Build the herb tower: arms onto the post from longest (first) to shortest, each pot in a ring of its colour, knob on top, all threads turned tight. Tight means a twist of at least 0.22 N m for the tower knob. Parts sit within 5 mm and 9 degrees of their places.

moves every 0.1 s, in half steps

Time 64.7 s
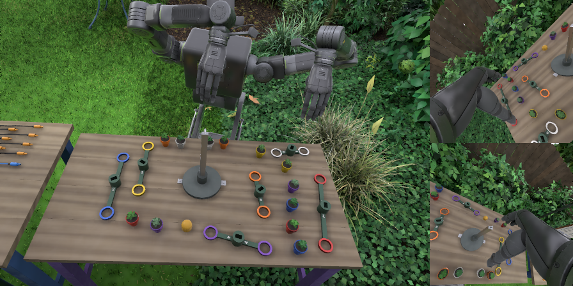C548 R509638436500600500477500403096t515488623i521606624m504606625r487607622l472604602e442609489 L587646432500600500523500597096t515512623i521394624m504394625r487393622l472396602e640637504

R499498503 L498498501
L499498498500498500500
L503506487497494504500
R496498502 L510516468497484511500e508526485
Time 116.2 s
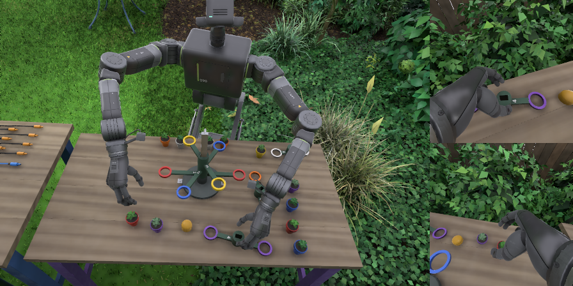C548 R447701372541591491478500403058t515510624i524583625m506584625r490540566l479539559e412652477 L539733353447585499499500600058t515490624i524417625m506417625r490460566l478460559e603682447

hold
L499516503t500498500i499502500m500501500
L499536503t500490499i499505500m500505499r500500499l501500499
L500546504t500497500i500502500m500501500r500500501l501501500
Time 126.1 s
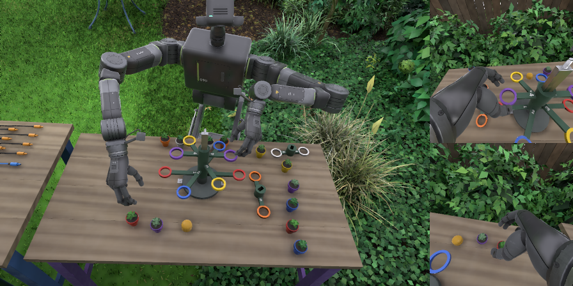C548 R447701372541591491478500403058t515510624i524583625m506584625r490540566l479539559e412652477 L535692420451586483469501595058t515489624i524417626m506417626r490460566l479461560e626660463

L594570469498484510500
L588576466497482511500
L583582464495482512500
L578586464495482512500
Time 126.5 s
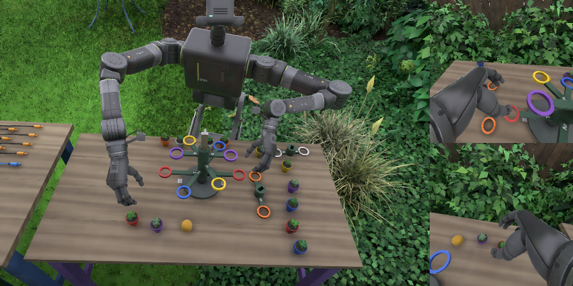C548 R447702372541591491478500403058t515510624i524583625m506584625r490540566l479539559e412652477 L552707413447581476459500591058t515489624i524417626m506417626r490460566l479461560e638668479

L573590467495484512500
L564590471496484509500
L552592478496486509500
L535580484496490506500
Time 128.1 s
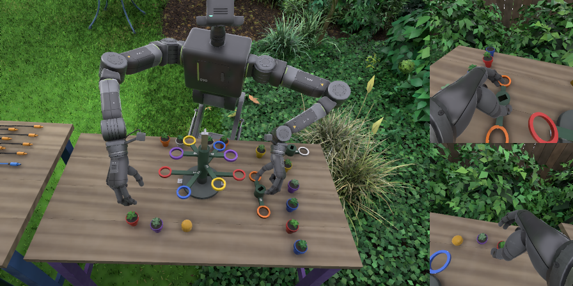C548 R447701372541591491477500403058t515510624i524583625m506584625r490540566l479539559e412652477 L565732406445577467449500586058t515489624i524417626m506417626r490460566l479461560e641673486

L498518501t500498500i500502500m500503500
L498538501t500494500m500503499r500500499l500500499
L498546501t500498500m500502500r500501500l500499500
L498536501t500494500i499503500m500503500r500500499l500500499
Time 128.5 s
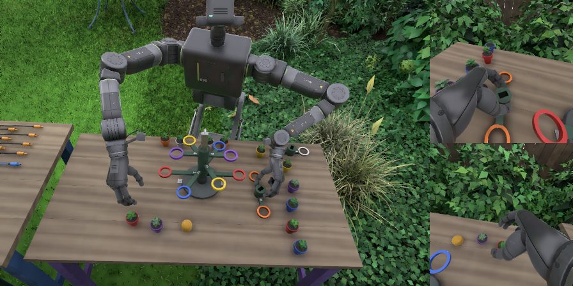C548 R447702372541591491477500403058t515510624i524583625m506584625r490540566l479539559e412652477 L565739406445577467449500586052t515486624i524419626m506419625r490460566l478461559e640675485

L499520503t500501500i500501500m501500500r500500501l501500500
Lr500499500
L499498503m500499500
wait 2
L498498501t500495500i500505500m500505500
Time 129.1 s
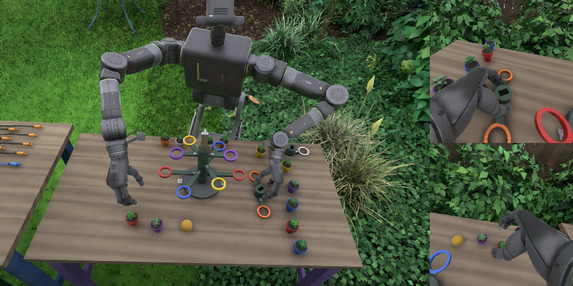C548 R447701372541591491477500403058t515510624i524583625m506584625r490540566l479539559e412652477 L565741406445577467449500586052t515487624i524420626m506419625r490459566l479461559e639676484

hold
Lt500495500i500505500m500505500
L499498503t500496500i500506500m500505500r500501500
Lt500496500i500506500m500505500
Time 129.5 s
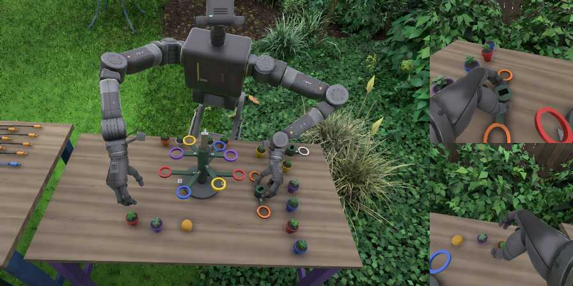C548 R447701372541591491477500403058t515510624i524583625m506584625r490540566l479539559e412652477 L565741406445577467449500586041t515482624i524426626m506425625r490460566l479461559e639676484

Lt500501500i500506500m500500499
Lt500495499i499503499m500502499
Lt501485497i499506498m500506498r500499498l500500498
Lt501476494i499509497m500510497r500500497
L500494500t501476494i499511497m500510497r500500497l501500497
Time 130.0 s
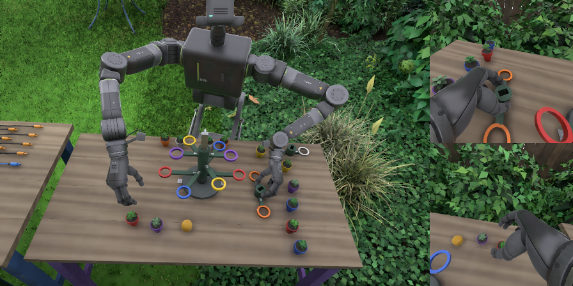C548 R447701372541591491477500403058t515510624i524583625m506584625r490540566l479539559e412652477 L565741406445577467449500586038t515480624i524428625m506427625r490460564l479461558e639676484

L500476500i499512497m500511497r500500497
L498450501498502501500r500500497l501500497
L499420503498508501500t502477495r500500497
L495398503500514500500t503477495r500500497l500500498
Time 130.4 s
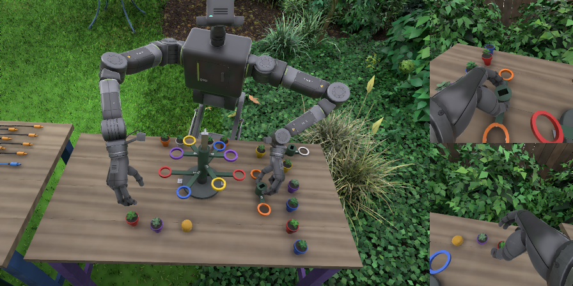C548 R447701372541591491478500403058t515510624i524583625m506584625r490540566l479539559e412652477 L565734406444576468450500587037t514480624i524429625m507427625r491460561l480461555e641673486

L484384504499518498500
L468380508500520500500r499499497l500499498
L452384511500520500500
L444388513500522500500
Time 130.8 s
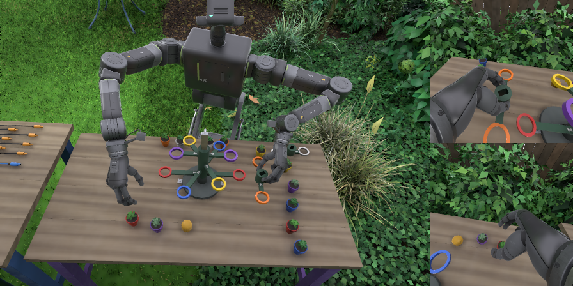C548 R447701372541591491477500403058t515510624i524583625m506584625r490540566l479539559e412652477 L560712407441576475461500592037t515480624i524429625m507427625r490460557l479460552e642670489

L436392515500524500500r500499499l500499499e486482464
L431394515500524500500
L427394515500524500500
L427396515500524500500t503477495r500498499l500499499
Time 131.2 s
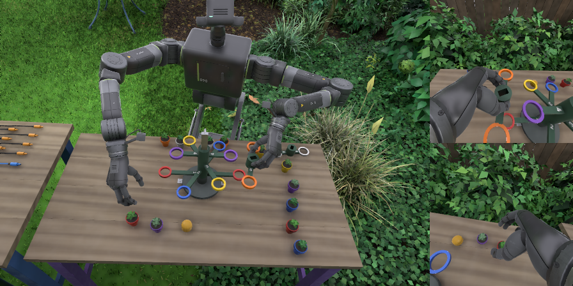C548 R447702372541591491477500403058t515510624i524583625m506584625r490540566l479539559e412652477 L549695409438577483474500597037t515480624i524429625m507427625r490459557l479459551e639666482

L425400516500524500500
L423400517498524501500
L420404519498522501500e453458439
L417404518500522500500e446450438
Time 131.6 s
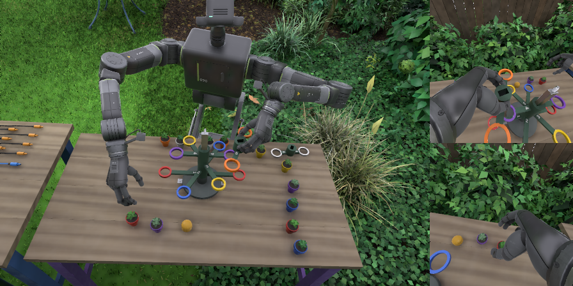C548 R447701372541591491477500403058t515510624i524583625m506584625r490540566l479539559e412652477 L533674413436577494492500600037t516480624i524429625m507427625r490457556l478458551e632660470

L413410518500520500500
L407418516500520500500
L403434516498518501500
L407450516498516501500
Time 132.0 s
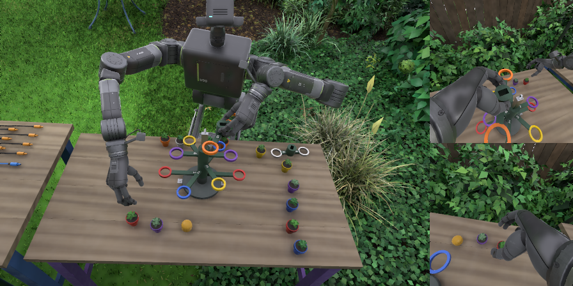C548 R447701372541591491477500403058t515510624i524583625m506584625r490540566l479539559e412652477 L516659416436577503505500600037t516480624i524429625m507427625r490457556l478458551e619651459

L420474514e438468462
L442490510
L470498507501500502500
hold
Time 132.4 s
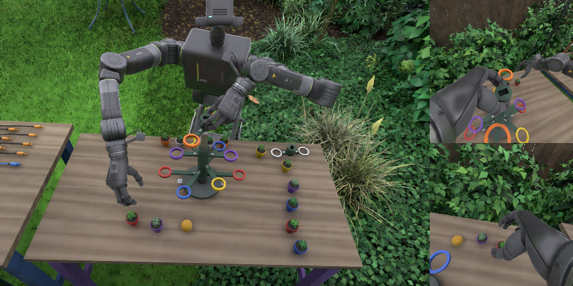C548 R447701372541591491477500403058t515510624i524583625m506584625r490540566l479539559e412652477 L503656417436577506509500600037t516480624i524429625m507427625r490457556l478458551e610646453

L499498503
hold
Lt504477494i498511498m499511497
hold
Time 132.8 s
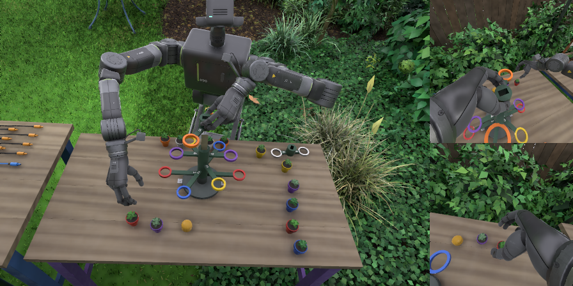C548 R447701372541591491477500403058t515510624i524583625m506584625r490540566l479539559e412652477 L503656417436576506509500600037t516480624i524429625m507427625r490457556l478458551e610646453

hold
L502500504
Lt500477494i498513497
hold
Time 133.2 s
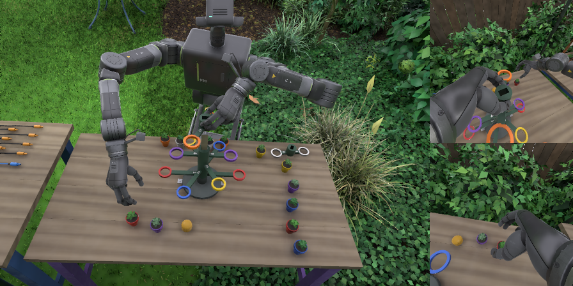C548 R447701372541591491477500403058t515510624i524583625m506584625r490540566l479539559e412652477 L503656418436576506509500600037t518480624i524428625m506428625r490457556l478458551e610647453

hold
L499504503496504497500
L500512504495506494500
L500526504495508494500
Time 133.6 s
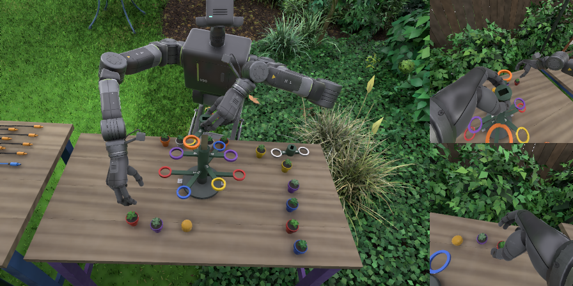C548 R447701372541591491477500403058t515510624i524583625m506584625r490540566l479539559e412652477 L503657418437577506511501599037t517480624i523428625m506427625r490457556l478458551e610647453

L500534504
L501536502497502499500
L501532502
L501524502t500478494i499512497
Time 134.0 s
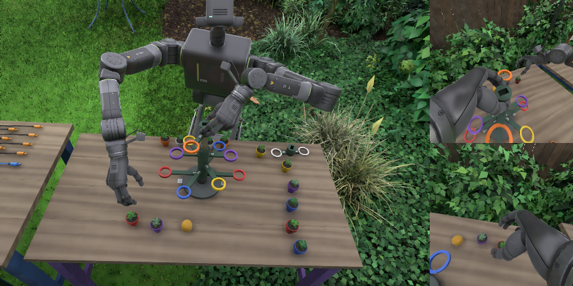C548 R447702372541591491477500403058t515510624i524583625m506584625r490540566l479539559e412652477 L503664418438579506513503599037t517480624i523428625m506427625r490457556l478458551e612650453

L499518503
L499508503
hold
hold
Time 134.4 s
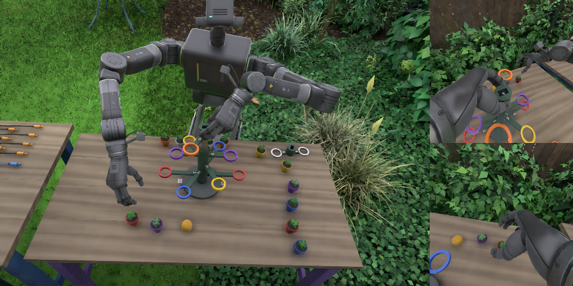C548 R447701372541591491477500403058t515510624i524583625m506584625r490540566l479539559e412652477 L503667418438579506513503599037t516480624i524428625m506427625r490457556l478458551e612652453

L499512503501500497500
L497528504502498495500
L497548504504498494500
L497556504
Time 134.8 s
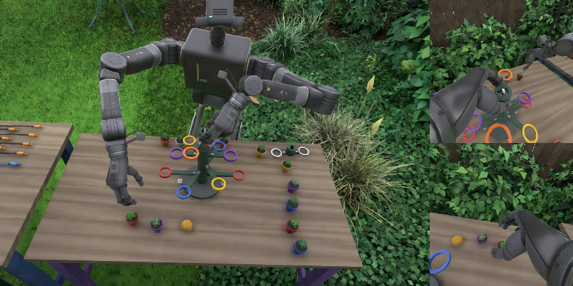C548 R447701372541591491477500403058t515510624i524583625m506584625r490540566l479539559e412652477 L503673418441580506512501599037t516480624i524428625m506427625r490457556l478458551e611653452

L500558504e504518500
L500554504e504520500
L500542504500498500500
L500530504
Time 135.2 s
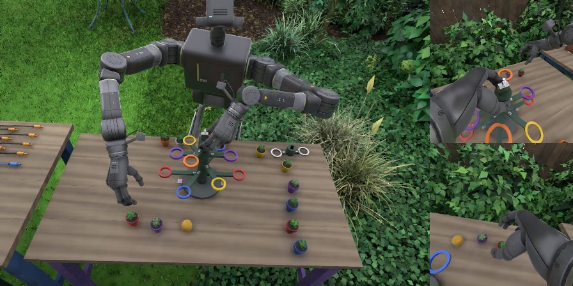C548 R447702372541591491477500403058t515510624i524583625m506584625r490540566l479539559e412652477 L503683418441580506511501599037t516479624i524428625m506427625r490457556l478458551e612657452

L500514504
hold
hold
L499500503t500484496i499509498m500509497
Lt500494499i500503499m500503499
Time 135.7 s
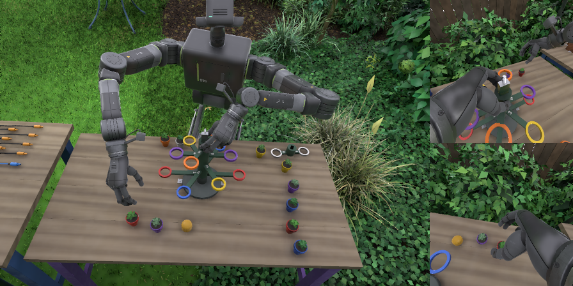C548 R447701372541591491477500403058t515510624i524583625m506584625r490540566l479539559e412652477 L503684418440580506511501599037t516479624i524428625m506427625r490457556l478458551e613658452

Lt500501500i500499500m500499500
Lt500501500i500499500m500499500
L499500503t500502500i500499500m500499500
Lt500502500i500498500m500498500
Lt500505500i500495500m500495500r500501501l500501501
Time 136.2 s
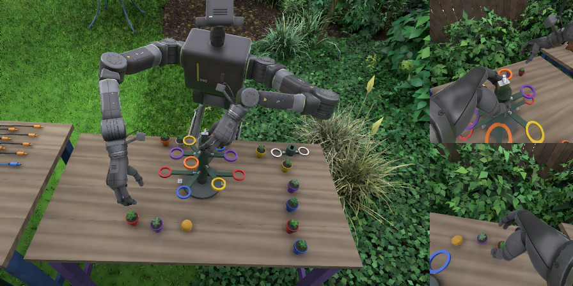C548 R447702372541591491477500403058t515510624i524583625m506584625r490540566l479539559e412652477 L503685418441580506511501599042t516482624i524425625m506424625r490457556l478458551e612658452

Lt499508500i500492500m500491500r500501502l501503503
Lm500494500r500502506l500501504
Lr500501504l500501503
L501498502l500501505
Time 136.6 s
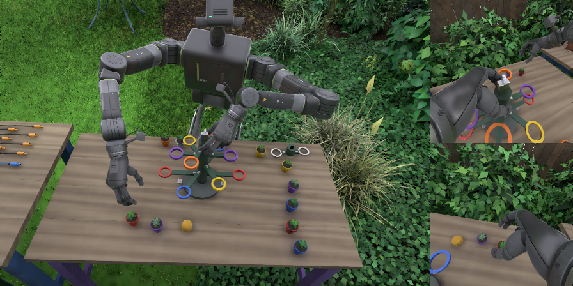C548 R447701372541591491477500403058t515510624i524583625m506584625r490540566l479539559e412652477 L503685418441580506511501599057t515489624i524417625m506417625r490459561l478460554e612658452

L507490501r500500502l501501504
L522478500500502500500l501500504
L546470501499508498500r500500502
L573478507499516498500r500500502
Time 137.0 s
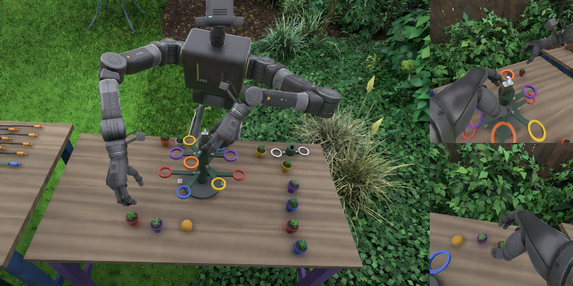C548 R447702372541591491478500403058t515510624i524583625m506584625r490540566l479539559e412652477 L507682418441581507513501599058t515490624i524417625m506417625r490459563l479461559e616658454

L592496518499522498500r500500502
L603518530499526498500r500500502
L602534540499528498500
L602540544499530498500
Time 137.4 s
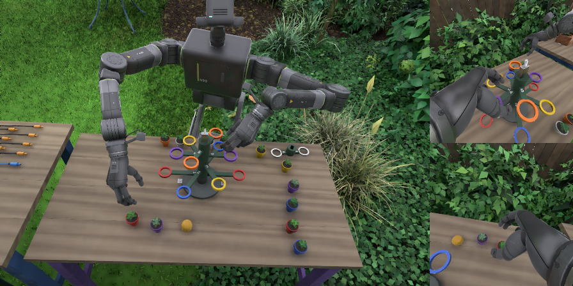C548 R447701372541591491478500403058t515510624i524583625m506584625r490540566l479539559e412652477 L526684423444581516529501596058t515490624i524417625m506417625r490459565l479461560e631663469

L598542546501532497500
L595544545501532497500
L594546546498534496500
L594548546498534496500
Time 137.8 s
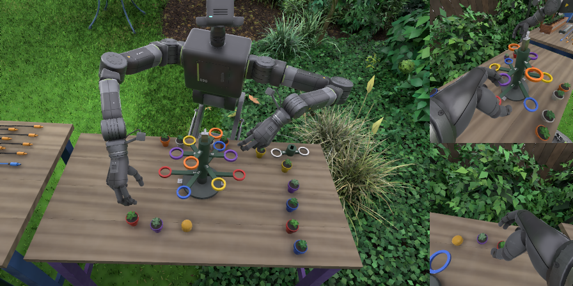C548 R447701372541591491478500403058t515510624i524583625m506584625r490540566l479539559e412652477 L545693432449582527547501588058t515490624i524417625m506417625r490459566l479461560e642667489

L595548548498536496500
L593548549498536496500
L591548550498536496500
L593550549498534496500e511504557
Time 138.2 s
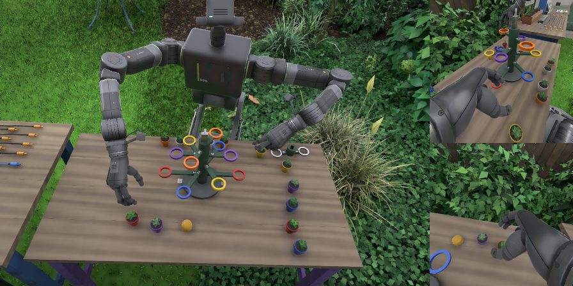C548 R447701372541591491478500403058t515510624i524583625m506584625r490540566l479539559e412652477 L563703441458583536566501575058t515490624i524417625m506417625r490459566l479461560e646667504

L593550549499534498500e508506550
L591550550499534498500e505508540
L591550550498534496500e503502537
L590552548498532496500
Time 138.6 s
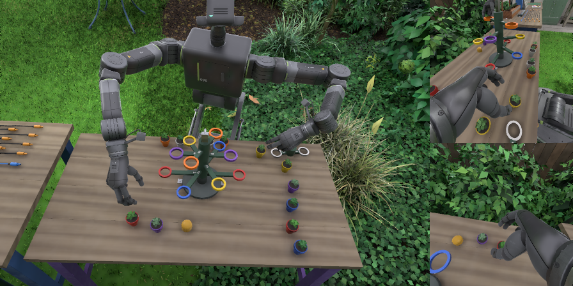C548 R447701372541591491478500403058t515510624i524583625m506584625r490540566l479539559e412652477 L581713451467584544581501559058t515490624i524417625m506417625r490459566l479461560e647668513

L590554548498532496500
L587552547497530499500
L585554546499526498500
L579554545499522498500
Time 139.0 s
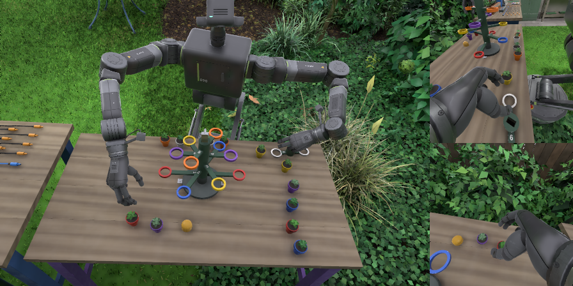C548 R447701372541591491477500403058t515510624i524583625m506584625r490540566l479539559e412652477 L597722459476584548590501544058t515490624i524417625m506417625r490459566l479461560e647668518

L564550537499518498500
L544540525
L525528514
hold
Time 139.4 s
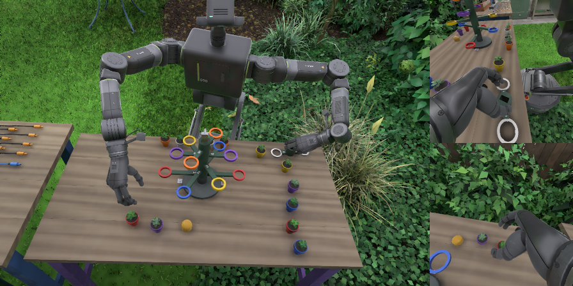C548 R447701372541591491477500403058t515510624i524583625m506584625r490540566l479539559e412652477 L609732465480585550593501535058t515490624i524417625m506417625r490459566l479461560e647667519

L502502504499500498500
hold
hold
L499518503t500497500i500501500m500501500
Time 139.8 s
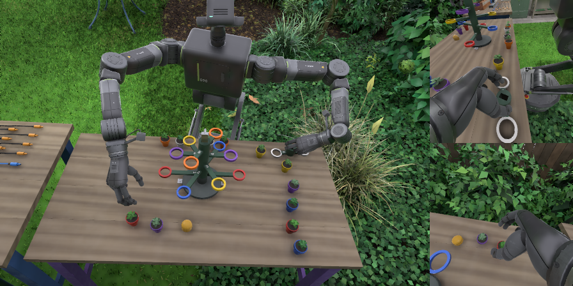C548 R447701372541591491477500403058t515510624i524583625m506584625r490540566l479539559e412652477 L609733466481585549594500535058t515490624i524417625m506417625r490459566l479461560e647667519

L501536502t501490500i499505500m500504500r500500499l500500499
L501544502t500497500i500502500m500501500r500501501l500501500
L501536502t500490499i500506500m500505499r500500499l500500499
L499522503t500503500i500499500m501500500r500500501l500500501
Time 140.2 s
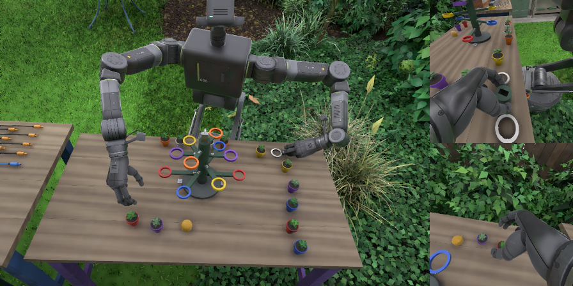C548 R447702372541591491477500403058t515510624i524583625m506584625r490540566l479539559e412652477 L610740466481585550594500535048t515483624i524421625m506420625r490460565l479461559e647667516

hold
Lm500498501
hold
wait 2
Lt500497500i500503500m500503499
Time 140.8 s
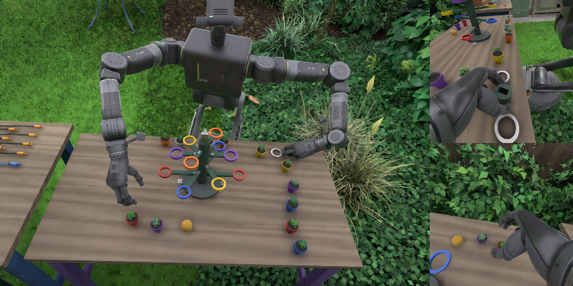C548 R447701372541591491477500403058t515510624i524583625m506584625r490540566l479539559e412652477 L610741466481585549593500535052t515487624i523419625m506419626r490460566l479461560e647667516

L499500503t500494500i500505500m500506499
Li500505500m500505500
Lt500496500i500505500m500504500
Lt500497500i500505500m500505500
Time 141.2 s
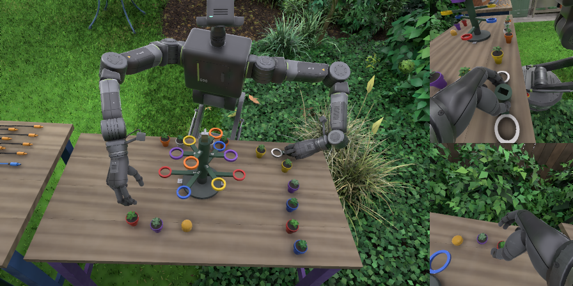C548 R447701372541591491477500403058t515510624i524583625m506584625r490540566l479539559e412652477 L610742466481585549593500536041t515481624i524426625m506425625r490460566l479461560e647667516

Lt500497500i500505500m500505500
Lt499500500i500501500m500499500
Lt500491499i500503499m500502499r500500499l500500498
Lt501482496i499507498m500507497r500500497l501500497
L498494501t502477494i499511498m500511497
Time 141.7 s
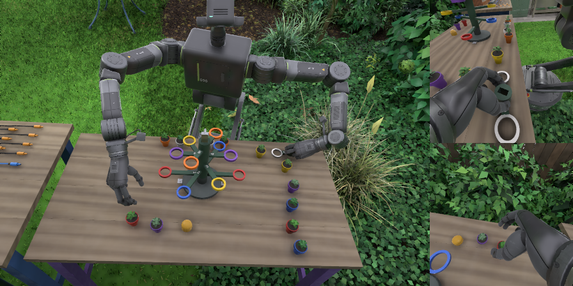C548 R447701372541591491477500403058t515510624i524583625m506584625r490540566l479539559e412652477 L610742466481585549593500536037t515479624i524427625m506427625r491460564l479461558e647667516

L498476501500498500500r500500497l501499497
L496452502500496500500t502478495i499512498m499512497r499500497e500504522
L490428498500486500500l500500498
L477410494500476500500r500500497l500500498
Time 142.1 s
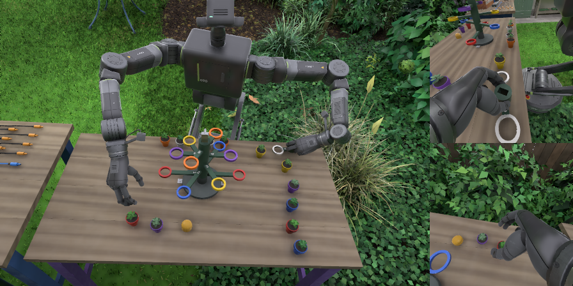C548 R447701372541591491477500403058t515510624i524583625m506584625r490540566l479539559e412652477 L609733465478585548591500541036t515479624i524428625m506427625r490460561l479460555e647668520

L459402485500468500500
L439404477500464500500r500499497l500499498
L429408471500462500500
L425412471500460500500e498502517
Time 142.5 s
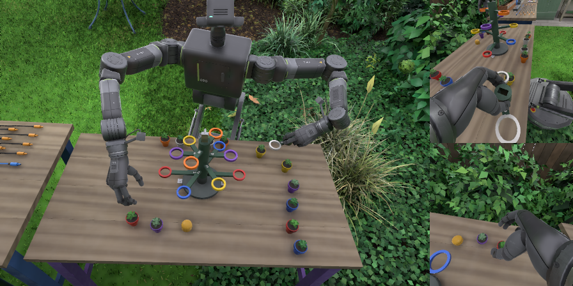C548 R447701372541591491477500403058t515510624i524583625m506584625r490540566l479539559e412652477 L597715460468585542579500561036t516479624i524428625m506427625r490459558l478460553e647666527

L425414471500458500500r500499498l500499498
L425416471499458503500
L425418471499458503500
L425420471501458502500r499499499
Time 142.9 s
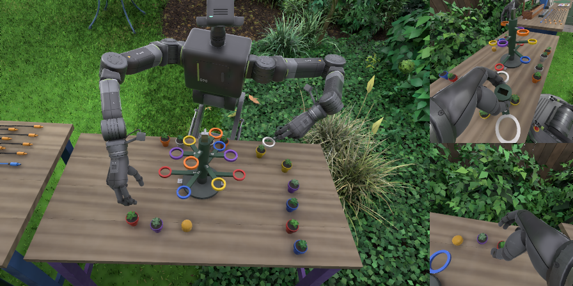C548 R447701372541591491477500403058t515510624i524583625m506584625r490540566l479539559e412652477 L582699454458585531560500580036t516479624i524428625m506427625r490458556l478459551e647666529

L425422473500458500500
L428424474501458502500
L428424474499458503500
L426424475499456503500e501500436
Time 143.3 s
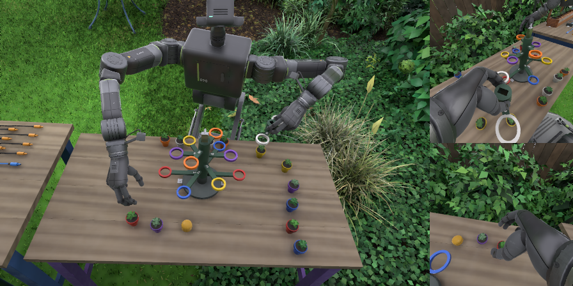C548 R447701372541591491477500403058t515510624i524583625m506584625r490540566l479539559e412652477 L569685447451585519536500593036t516479624i524428625m506427625r489458556l478459551e647663523

L426424475500456500500
L425426473500458500500
L425428473501458502500
L424428474501458502500
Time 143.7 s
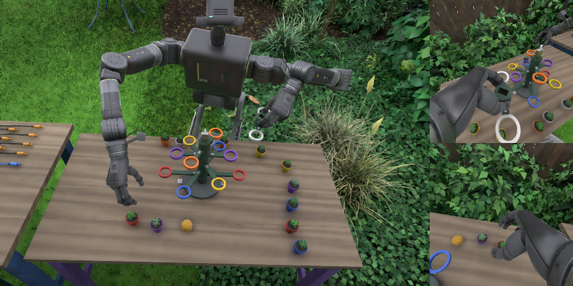C548 R447701372541591491477500403058t515510624i524583625m506584625r490540566l479539559e412652477 L555672441448585505510500600036t516479624i524428625m506427625r489458556l478459551e646665502

L424424474499456503500
L421424473499456503500e408476318
L417426471499456503500
L416430472500458500500
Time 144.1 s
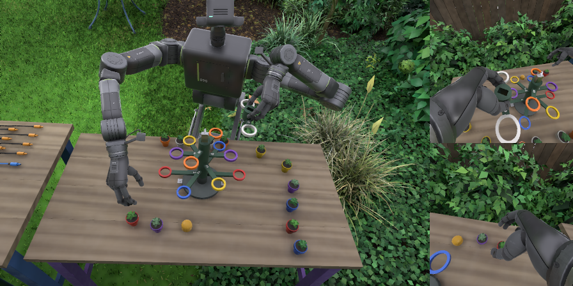C548 R447701372541591491477500403058t515510624i524583625m506584625r490540566l479539559e412652477 L540658435448585490481500598036t516479624i524428625m506427625r489458556l478459551e630661468

L411432472502458499500e376406395
L407434472500458500500e383386434
L403438469500460500500e390370469
L401448465500460500500e388376488
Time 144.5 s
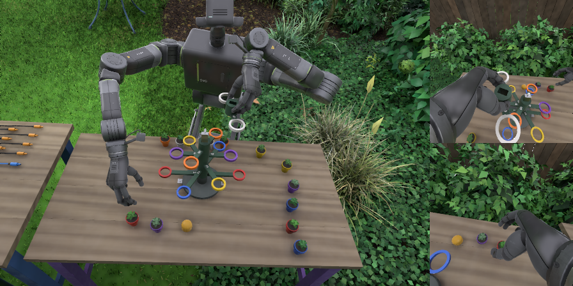C548 R447702372541591491477500403058t515510624i524583625m506584625r490540566l479539559e412652477 L523646428453585477455500590036t516479624i524428625m506427625r489458556l478459551e607641453

L397464461500462500500e388384501
L398490463498462501500e387402509
L416528469498468501500e407428512
L442558478498472501500e431454511
